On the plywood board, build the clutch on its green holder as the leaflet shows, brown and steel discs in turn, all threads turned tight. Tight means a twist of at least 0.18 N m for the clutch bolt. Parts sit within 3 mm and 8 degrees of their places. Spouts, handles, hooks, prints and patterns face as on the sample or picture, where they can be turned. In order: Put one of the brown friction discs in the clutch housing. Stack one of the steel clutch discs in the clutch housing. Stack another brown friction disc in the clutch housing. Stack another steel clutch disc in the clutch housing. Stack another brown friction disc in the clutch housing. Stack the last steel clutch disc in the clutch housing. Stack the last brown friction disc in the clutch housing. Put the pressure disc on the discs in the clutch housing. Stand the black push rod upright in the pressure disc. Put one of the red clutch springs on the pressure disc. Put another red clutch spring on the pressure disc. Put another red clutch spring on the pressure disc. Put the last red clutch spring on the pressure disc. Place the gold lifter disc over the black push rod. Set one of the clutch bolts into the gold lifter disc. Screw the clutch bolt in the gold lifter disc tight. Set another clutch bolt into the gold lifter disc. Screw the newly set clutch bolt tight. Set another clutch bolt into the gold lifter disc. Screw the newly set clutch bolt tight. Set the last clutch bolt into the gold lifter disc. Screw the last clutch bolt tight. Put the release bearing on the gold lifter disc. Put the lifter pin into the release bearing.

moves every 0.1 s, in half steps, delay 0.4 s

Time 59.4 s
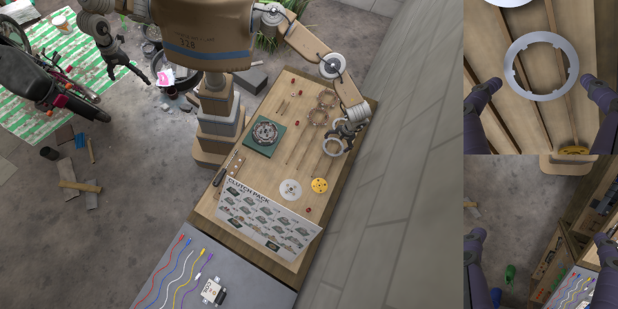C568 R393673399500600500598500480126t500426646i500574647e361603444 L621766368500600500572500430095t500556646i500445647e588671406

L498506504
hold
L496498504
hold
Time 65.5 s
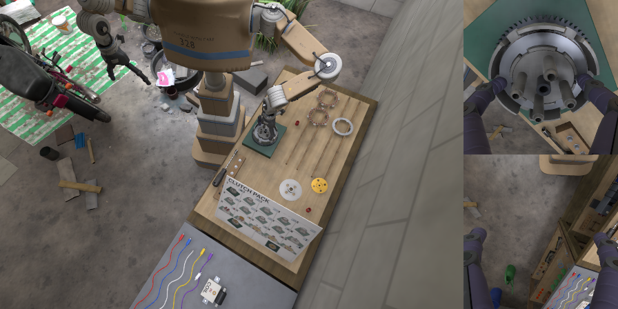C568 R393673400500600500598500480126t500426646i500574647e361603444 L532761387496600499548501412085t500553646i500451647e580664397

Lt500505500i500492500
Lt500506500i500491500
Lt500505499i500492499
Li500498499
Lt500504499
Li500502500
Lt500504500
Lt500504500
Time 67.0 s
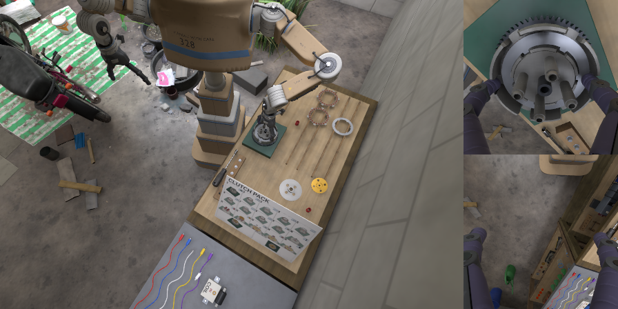C568 R393673400500600500598500480126t500426646i500574647e361603444 L532761387496600499548501412100t500559646i500442646e580664397

L578476534502500498500
L600504540t500498501
L604518540
L604522540
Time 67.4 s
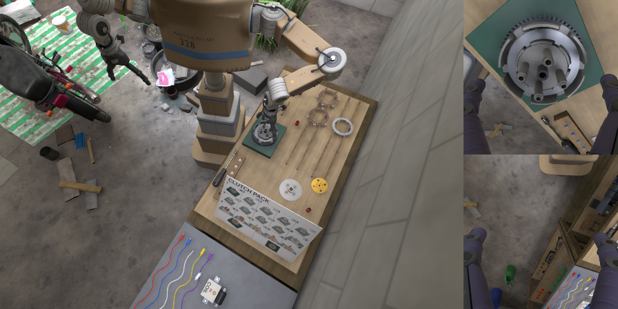C568 R393673399500600500598500480126t500426646i500574647e361603444 L533753387496600498548500412126t500580643i500424645e583659399

L605522542500500496500
L603522542
L600522540
L602524540e515500585
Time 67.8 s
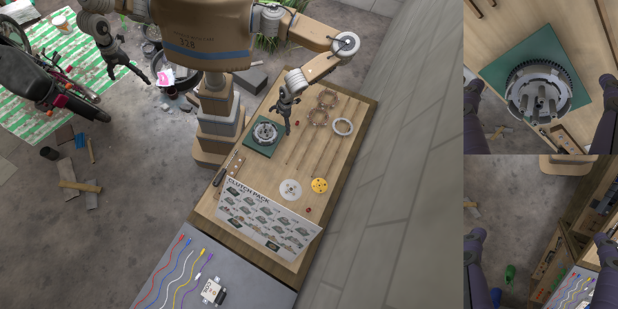C568 R393673400500600500598500480126t500426646i500574647e361603444 L549749393496600499548501412126t500578644i500423645e597658416

L605524542500500498500e508502580
L605522542e504504566
L602522540500500496500
L596520539
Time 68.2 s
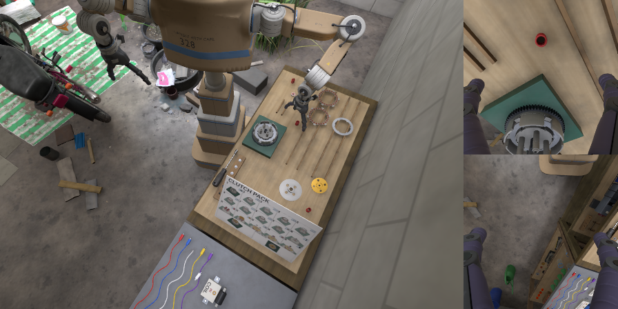C568 R393673400500600500598500480126t500426646i500574647e361603444 L571755401498600499548500412126t500578644i500423645e605658438

L582518533
L559518525
L537516516
L516508507
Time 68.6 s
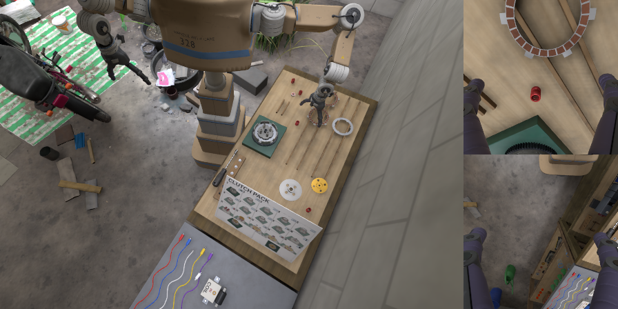C568 R393673400500600500598500480126t500426646i500574647e361603443 L596761410498600500548501412126t500578644i500423645e606658452

L504500504
hold
hold
L498510502
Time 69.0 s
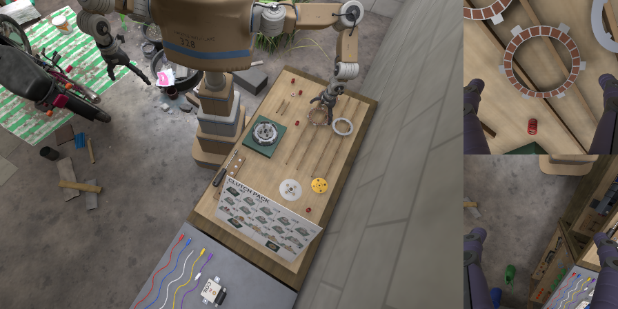C568 R393673400500600500598500480126t500426646i500574647e361603443 L609765415499600500548500412126t500578644i500423645e606658455

L498524502
L496530502
L496524502
L498518502
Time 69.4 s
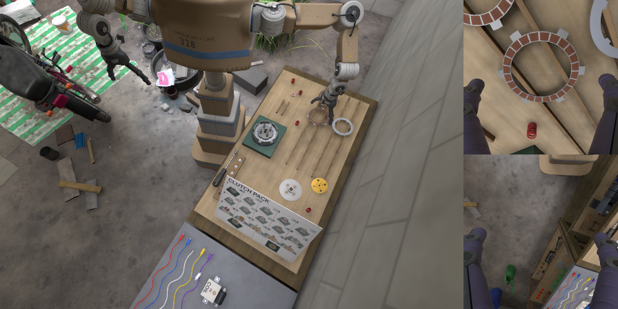C568 R393673400500600500598500480126t500426646i500574647e361603443 L610766415499600500548500412126t500578644i500423645e606658455

L498512502
hold
L498500502
hold
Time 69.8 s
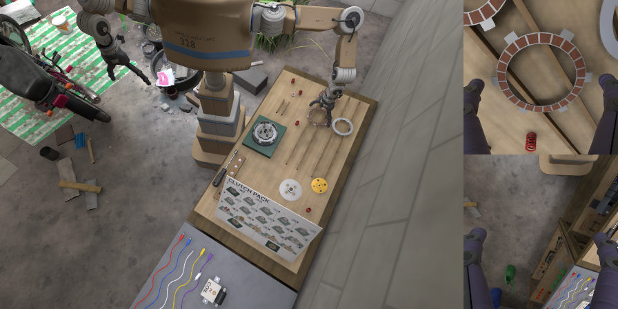C568 R393673399500600500598500480126t500426646i500574647e361603443 L610772415499600500548500412126t500578644i500423645e606659450

hold
Lt500494502i500505502
hold
hold
Lt500497501i500507501
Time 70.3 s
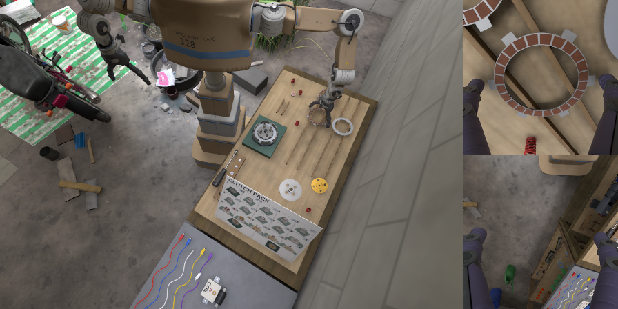C568 R393673400500600500598500480126t500426646i500574647e361603444 L610774415500600500548500412126t500578644i500423645e606659448

Lt500495500
Li500502500
Lt500497502i500504502
Lt500495503i500511504
Lt500493503i500515504
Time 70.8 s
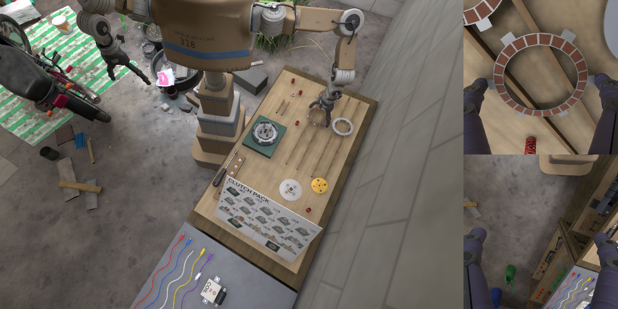C568 R393673400500600500598500480126t500426646i500574647e361603444 L610774415500600500548500412126t500572646i500429647e606659449

hold
Lt500491502
Li500512503
hold
L498494502
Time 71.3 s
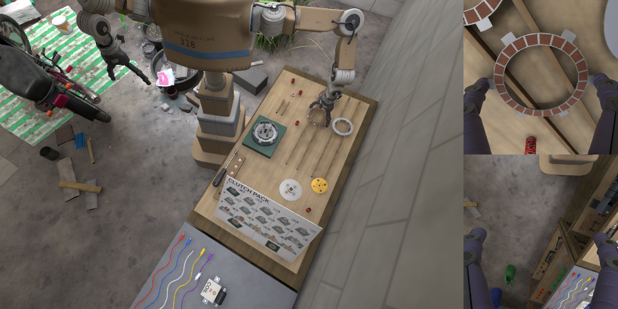C568 R393673400500600500598500480126t500426646i500574647e361603444 L610774415500600500548500412124t500571647i500431647e606659449

L498484502e502492502
L496470502e503486510
L488450501
L476434493
L447440483
L418454473
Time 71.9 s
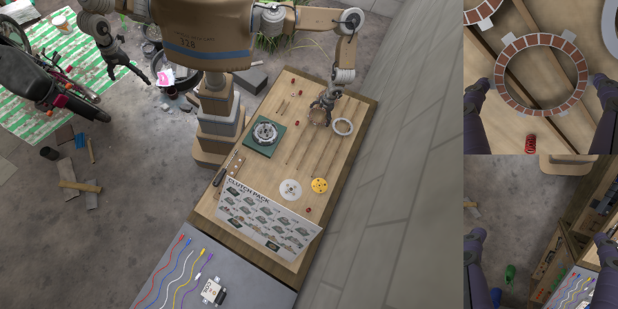C568 R393673400500600500598500480126t500426646i500574647e361603444 L610772415500600500548500412123t500571646i500431647e606659449

L402464465
L400468464
L400472464
L400472464
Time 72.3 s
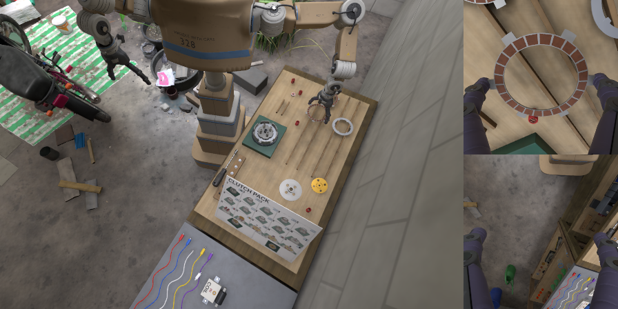C568 R393673400500600500598500480126t500426646i500574647e361603444 L602761413500600499548500412123t500571646i500431647e606655454

L400472466
L398472466
L396474464
L398480464e456504388
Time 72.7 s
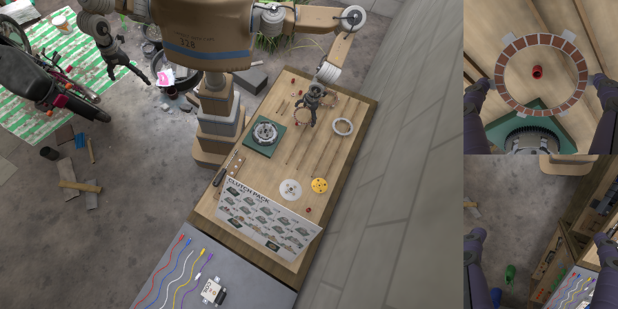C568 R393673399500600500598500480126t500426646i500574647e361603443 L584756406500600499548500412123t500571646i500431647e606657445

L400488464e442500387
L400494464e430502390
L406500471e426500404
L416500475e429490420
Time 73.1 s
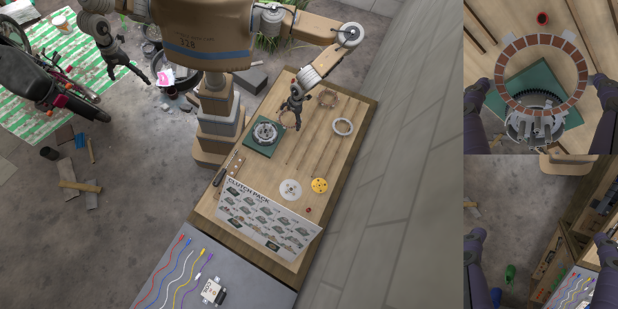C568 R393673399500600500598500480126t500426646i500574647e361603444 L561750397500600499548500412123t500571646i500431647e602659427

L435500480e438488439
L459500486
L480498495
L494498500
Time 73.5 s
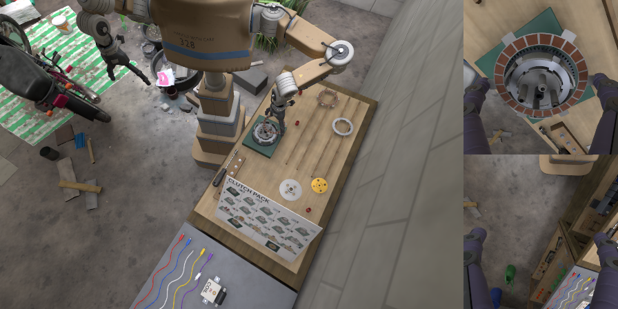C568 R393673399500600500598500480126t500426646i500574647e361603444 L540750390500600500548500412123t500571646i500431647e589659405

hold
hold
hold
hold
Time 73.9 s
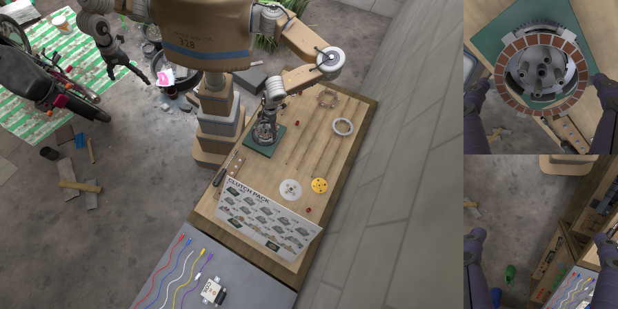C568 R393673400500600500598500480126t500426646i500574647e361603444 L533750387500600500548500412123t500571646i500431647e580658396

L498514502
L498530502
L500536502
L500532502
L498528502
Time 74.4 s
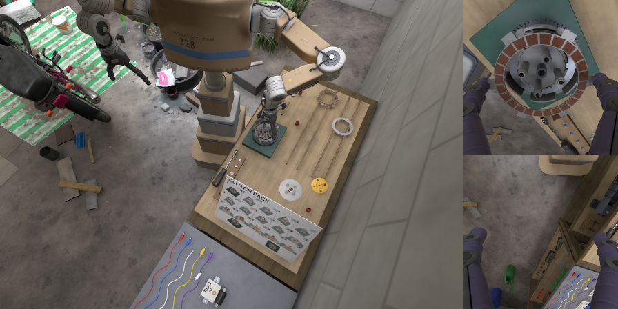C568 R393673400500600500598500480126t500426646i500574647e361603444 L533750387499600500548500412123t500571646i500431647e580658396

L498522502
L500518502
L500516502
L498510502
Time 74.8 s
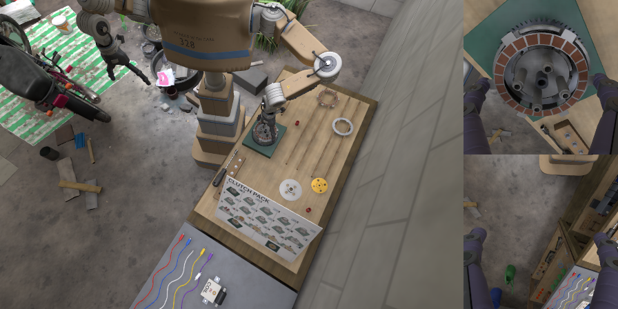C568 R393673399500600500598500480126t500426646i500574647e361603444 L533758386500600500548500412123t500571646i500431647e579662396

hold
hold
hold
Lt500496501i500506502
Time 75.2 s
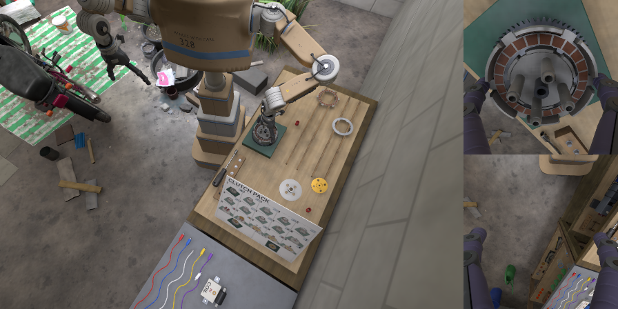C568 R393673400500600500598500480126t500426646i500574647e361603444 L533762386500600500548500412123t500571646i500431647e578665395

Lt500499500i500500501
Lt500502500i500498500
Lt500504500i500496500
Lt500511496i500490496
Lt500511494i500489494
Lt500508495
hold
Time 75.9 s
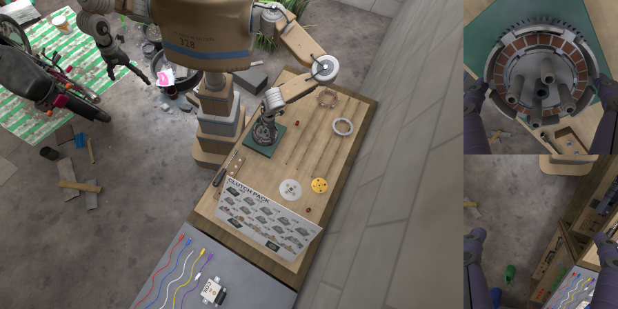C568 R393673400500600500598500480126t500426646i500574647e361603444 L533763386500600500548500412126t500572646i500428647e578665395

hold
hold
hold
hold
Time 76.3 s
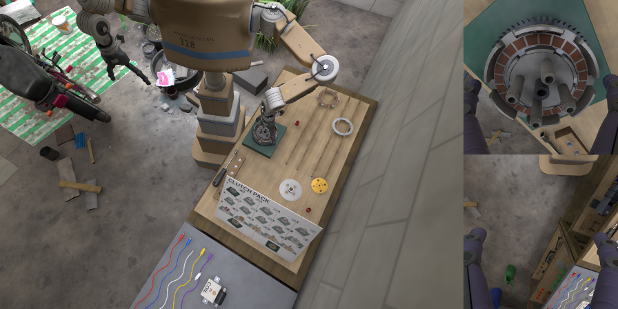C568 R393673400500600500598500480126t500426646i500574647e361603444 L533763386500600500548500412126t500582642i500420643e578665395

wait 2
L500486502t500487506i500512506
L500470502
L498448502i500512505
L502432504t500495501i500509501
L528432506500496500500i500513500
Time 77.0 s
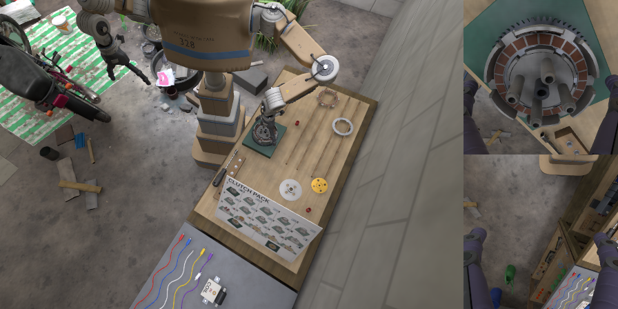C568 R393673400500600500598500480126t500426646i500574647e361603444 L533763386500600500548500412126t500584640i500417641e578665395

L559444509502490498500t500497500i500512500
L585474513502486498500t500492500i500511500
L599500514500482500500t500489500i500505500
L603514514500480500500t500490500i500503500
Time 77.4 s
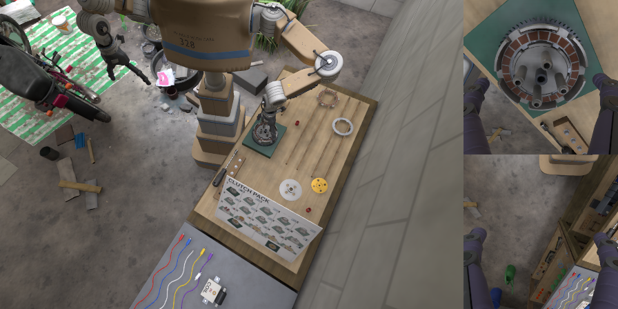C568 R393673400500600500598500480126t500426646i500574647e361603444 L533754386499600499548500412124t500571646i500430647e580660396

L605516514500476498500t500498501i500506501
L603518514500474498500t500491502i500524500
L601518514500474500500t500499500i500500499
L601516514500474500500t500499499i500496500
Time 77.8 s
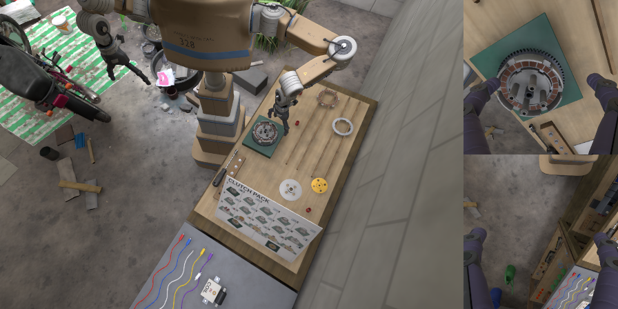C568 R393673400500600500598500480126t500426646i500574647e361603444 L549748388499600500556500417103t500562646i500443647e592657410

L603518516500474498500t500502498i500488499
L601518514498472498500
L603518514498472498500
L601516514500472498500e504504528
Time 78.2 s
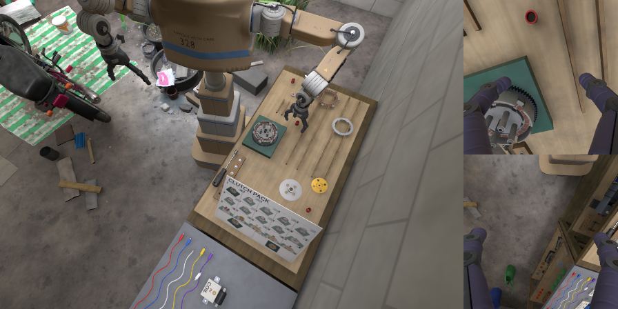C568 R393673400500600500598500480126t500426646i500574647e361603444 L570752390499600500570501428081t500554648i500457647e602658427

L601516514500474498500i500499500e501506516
L601516514500474498500e498506504
L601516514500476498500
L603518514498476498500
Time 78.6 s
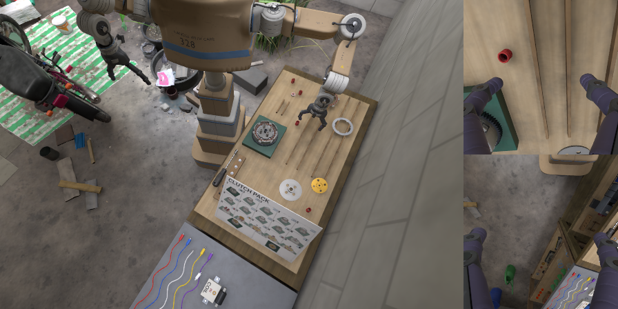C568 R393673400500600500598500480126t500426646i500574647e361603444 L592756393499600500582501443094t500556646i500445646e605658437

L601518514498478498500
L593514515500482498500
L581512511500486498500
L563508509500490498500
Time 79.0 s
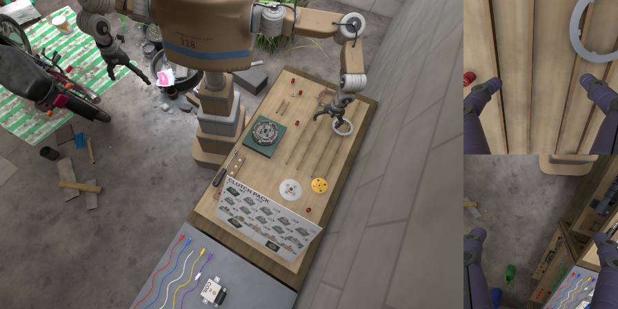C568 R393673400500600500598500480126t500426646i500574647e361603444 L614760396499600500591501460095t500556646i500445646e605659439

L542504506500494498500
L518498505498496498500
L504496504
hold
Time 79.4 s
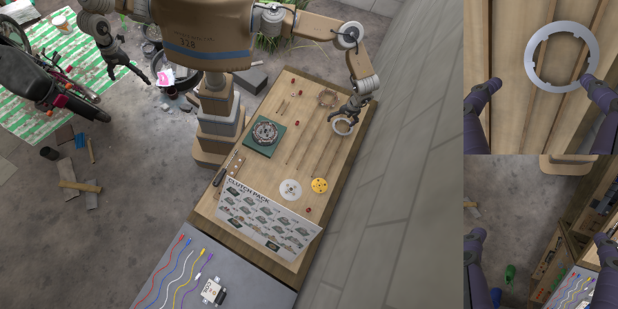C568 R393673400500600500598500480126t500426646i500574647e361603444 L631764398499600500596501471095t500556646i500445646e603661431

hold
L498510502
L498522502
L498524502
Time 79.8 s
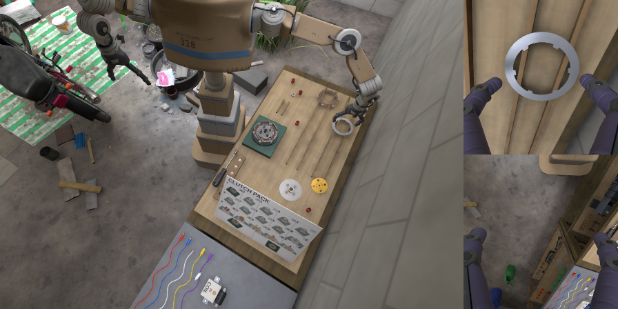C568 R393673400500600500598500480126t500426646i500574647e361603444 L639765398499600499597500475095t500556646i500445646e602663428

L498518502
L496514502
L496510504
hold
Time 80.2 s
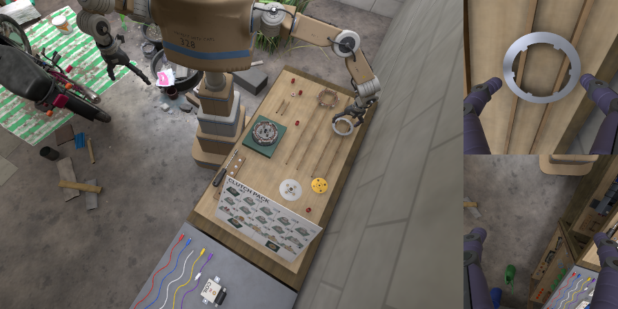C568 R393673400500600500598500480126t500426646i500574647e361603444 L639767398499600499597500475095t500556646i500445646e601665427

L498500502
L498500502
Lt500500501
Lt500494501i500506501
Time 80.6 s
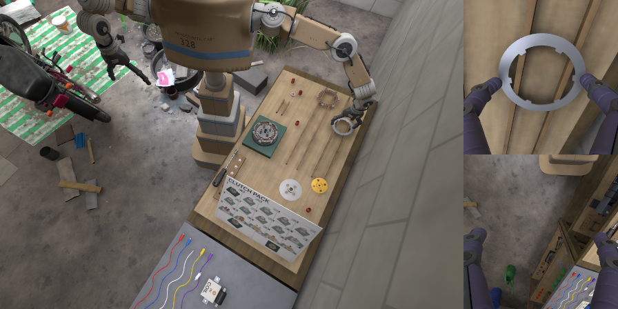C568 R393673400500600500598500480126t500426646i500574647e361603444 L639772398500600500597500475095t500556646i500445646e600667425

hold
Lt500495500i500506500
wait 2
Li500507500
Lt500501500i500507501
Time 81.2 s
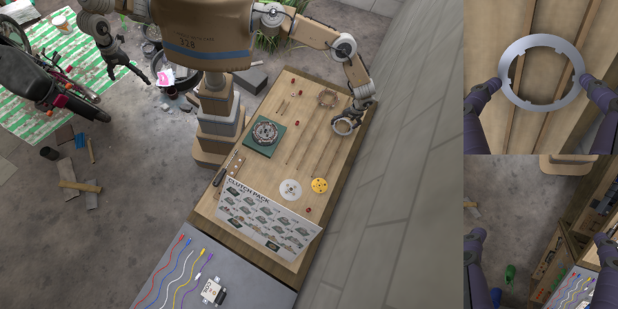C568 R393673400500600500598500480126t500426646i500574647e361603444 L639772398500600499597500475092t500554646i500446646e600667425

Lt500499500i500505501
Lt500492501i500513501
Lt500486501i500521500
Lt500484500i500524499
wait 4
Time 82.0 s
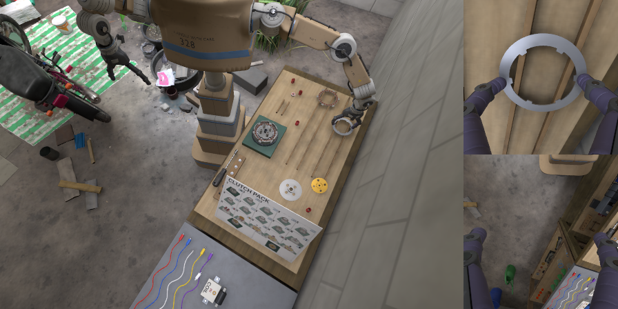C568 R393673400500600500598500480126t500426646i500574647e361603444 L639772398500600499597500475086t500553646i500450646e600667425

L498488502
L496472502
L484450501500498498500
L464438500
L430444496502496500500
L403460493502496502500
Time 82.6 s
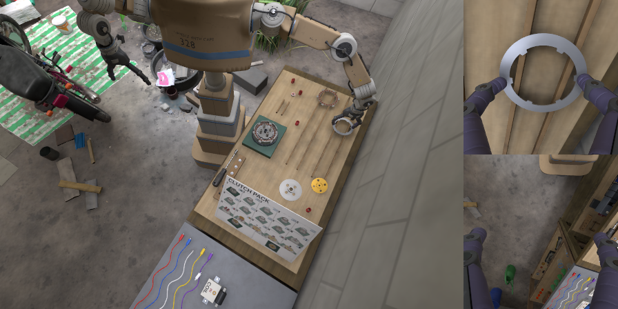C568 R393673399500600500598500480126t500426646i500574647e361603444 L639771398500600499597500475085t500552646i500450646e600667425

L391472490500496502500
L391476490500494500500
L391478490500494502500
L389478490500492502500
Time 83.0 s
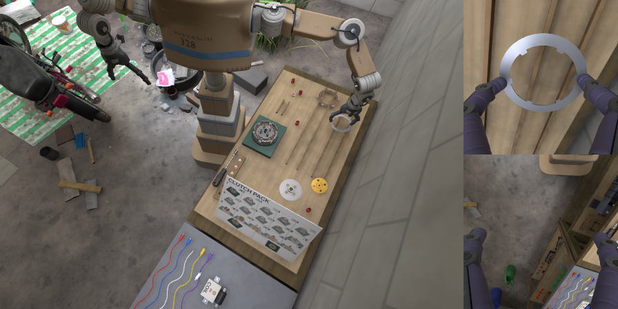C568 R393673400500600500598500480126t500426646i500574647e361603444 L632762397500600499597499477085t500552646i500451646e604660434

L387476490500492502500
L389476490500492502500
L391476490500492502500
L391478490502492502500
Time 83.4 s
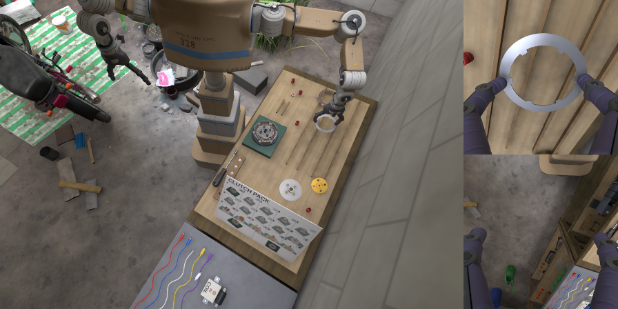C568 R393673400500600500598500480126t500426646i500574647e361603444 L607756395501600499598499481085t500552646i500451646e606658441

L391478490502492502500
L391480490500494502500
L391480490500494502500
L391482490500492502500
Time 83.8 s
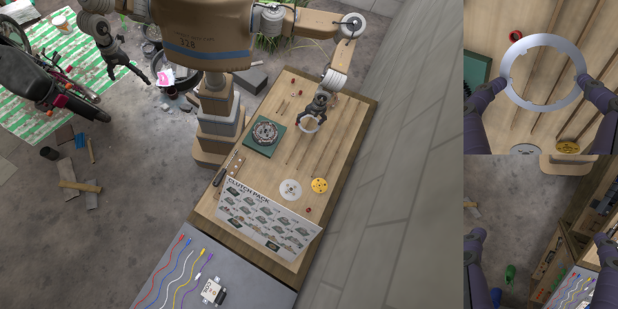C568 R393673400500600500598500480126t500426646i500574647e361603444 L587753393501600499599499486085t500552646i500451646e605658437

L389488490500492502500e449494405
L389494492502494502500e436490401
L397496492500494500500e431486408
L409500493e429484420
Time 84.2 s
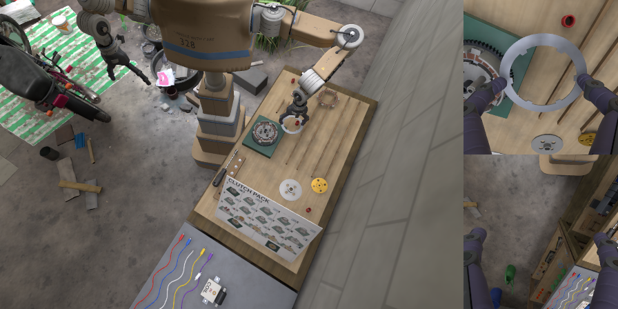C568 R393673399500600500598500480126t500426646i500574647e361603444 L565749390501600499600499491085t500552646i500451646e600659423

L434500496500496502500e445488445
L458500498
L480498501
hold
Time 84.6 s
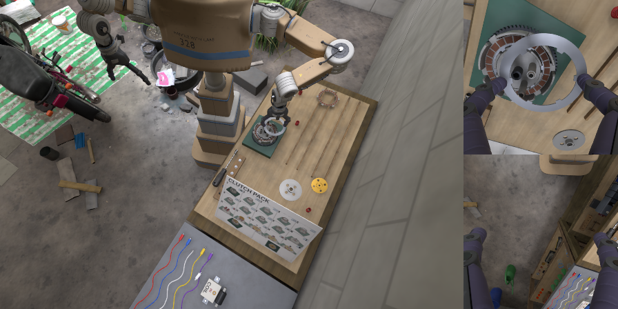C568 R393673399500600500598500480126t500426646i500574647e361603444 L540748387501600499600499496085t500552646i500451646e588657404

hold
L498498502
L498498502
L498500502
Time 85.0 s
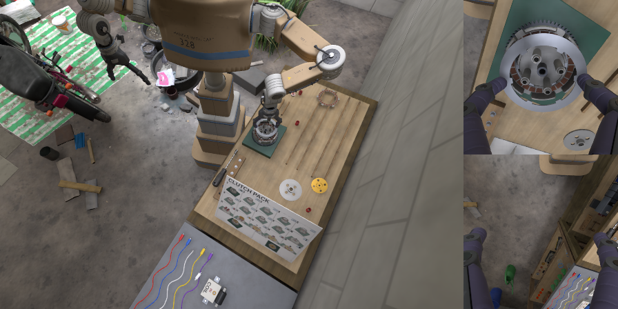C568 R393673400500600500598500480126t500426646i500574647e361603444 L532748387500600500600500498085t500552646i500451646e579656396

L498512502
L498528500
L498532500
L500528502
